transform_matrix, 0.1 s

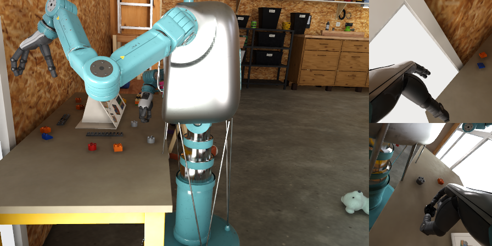R 259 -99 767, 0 0 -100, 12 99 0, 15, tips 17 25 107, 17 67 108, 7 44 64. L 501 328 1041, 0 0 -100, -100 -8 0, 96, tips 15 12 123, 21 -106 124, 4 -106 125. Base. Camera -130 1251 1223, 14 -94 -31, -98 -17 5
right matrix: -0.993 0.117 0.000 0.259 0.117 0.993 0.002 -0.099 0.000 0.002 -1.000 0.767; gripper: 0.015; thumb: 0.017 0.025 0.107; index: 0.017 0.067 0.108; middle: 0.007 0.044 0.064
left matrix: 0.081 -0.997 0.002 0.501 -0.997 -0.081 0.003 0.328 -0.003 -0.003 -1.000 1.041; gripper: 0.096; thumb: 0.015 0.012 0.123; index: 0.021 -0.106 0.124; middle: 0.004 -0.106 0.125
base: 0.000 0.000 0.000

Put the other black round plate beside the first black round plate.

right matrix: -0.993 0.117 -0.001 0.259 0.117 0.993 0.002 -0.099 0.001 0.002 -1.000 0.767; gripper: 0.001; thumb: 0.017 0.030 0.105; index: 0.019 0.060 0.105; middle: 0.007 0.045 0.063
